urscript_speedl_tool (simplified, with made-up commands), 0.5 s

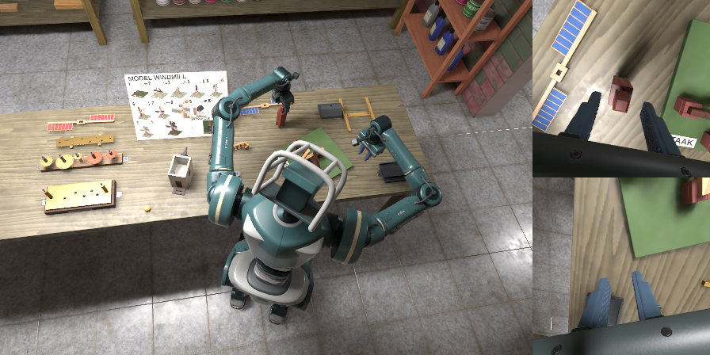R 505 1304 807, 0 100 -1, -55 1 84, 28. L 173 1320 1057, 14 99 9, 54 0 -84, 50. Base. Camera 1472, 6 88 46, 100 -7 0

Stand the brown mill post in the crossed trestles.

right: speedl(in_tool([0.000, 0.000, 0.000, 0.00, 0.00, 0.00]), a=5)
right: rq_move(191)
left: speedl(in_tool([0.000, 0.000, 0.044, 0.00, 0.00, 0.00]), a=5)
left: rq_move(139)
set_base([0.000, 0.000, 0.000])
